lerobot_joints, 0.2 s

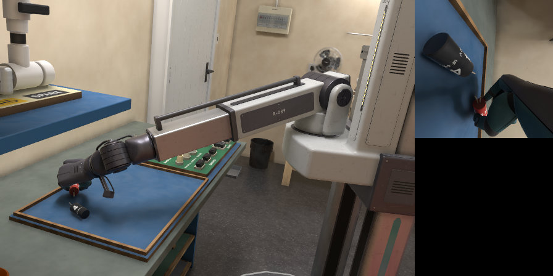R joints -27 74 202 -59 -49 23, 782 212 836, 24 -67 -70, 94 33 0, 6, tips 15 27 122, 16 63 122, 6 33 80, -8 30 72, -17 30 63. Torso joints 678. Base. Camera 383 1162 1337, 2 -95 -30, -99 -5 11
{"j1.pos": -27.1, "j2.pos": 73.8, "j3.pos": 201.7, "j4.pos": -58.9, "j5.pos": -48.8, "j6.pos": 22.8, "grip.pos": 7, "thumb_x.pos": 15.4, "thumb_y.pos": 26.6, "thumb_z.pos": 121.9, "index_x.pos": 15.8, "index_y.pos": 62.9, "index_z.pos": 122.3, "middle_x.pos": 6.3, "middle_y.pos": 33.1, "middle_z.pos": 80.0, "ring_x.pos": -8.0, "ring_y.pos": 29.7, "ring_z.pos": 72.4, "little_x.pos": -16.6, "little_y.pos": 30.0, "little_z.pos": 63.4, "t1.pos": 678.0, "forward.pos": 0.0, "left.pos": 0.0, "turn_left.pos": 0.0}

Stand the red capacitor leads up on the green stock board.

{"j1.pos": -26.9, "j2.pos": 76.3, "j3.pos": 191.2, "j4.pos": -56.8, "j5.pos": -49.7, "j6.pos": 20.1, "grip.pos": 0, "thumb_x.pos": 16.4, "thumb_y.pos": 40.0, "thumb_z.pos": 118.5, "index_x.pos": 17.1, "index_y.pos": 51.7, "index_z.pos": 120.5, "middle_x.pos": 6.8, "middle_y.pos": 32.2, "middle_z.pos": 76.0, "ring_x.pos": -8.1, "ring_y.pos": 28.7, "ring_z.pos": 68.4, "little_x.pos": -15.8, "little_y.pos": 29.9, "little_z.pos": 60.9, "t1.pos": 678.1, "forward.pos": 0.1, "left.pos": 0.0, "turn_left.pos": 0.0}
